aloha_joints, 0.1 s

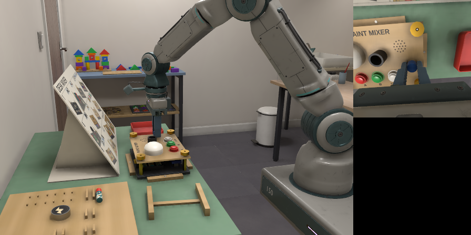R joints 16 30 -31 102 19 53 -55, 445 -322 72, 0 -1 -100, -1 -100 1, 21. Torso joints 433. Base. Camera 640 666 423, -25 -93 -29, -97 26 0
[0.278, 0.522, -0.548, 1.783, 0.323, 0.924, -0.958, 0.19, 0.433, 0.000, 0.000, 0.000]

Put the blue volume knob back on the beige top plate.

[0.278, 0.521, -0.549, 1.782, 0.323, 0.926, -0.957, 0.00, 0.433, 0.000, 0.000, 0.000]
